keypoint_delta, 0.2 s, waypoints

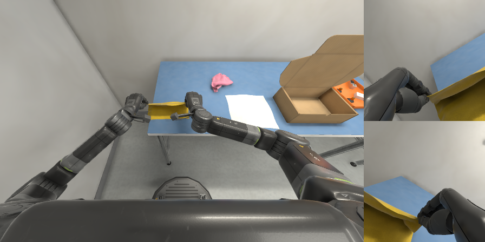R 29 492 443, -16 84 53, -1 -53 85, 0, tips 15 46 123, 21 53 126, 4 48 126, -12 47 122, -27 49 109. L -194 492 434, 15 83 53, 0 54 -84, 0, tips 14 -49 122, 23 -52 126, 5 -46 124, -13 -47 121, -27 -49 109. Base. Head 0 54. Camera 1373, 0 83 55, 100 0 0

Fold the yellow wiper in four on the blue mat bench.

R500521478501491515501489514t505538476i498474487m501486492l500500500 L500520478501494513501492512t506465476i495526487m500510494r500500500l500500500 B500500500 E500499
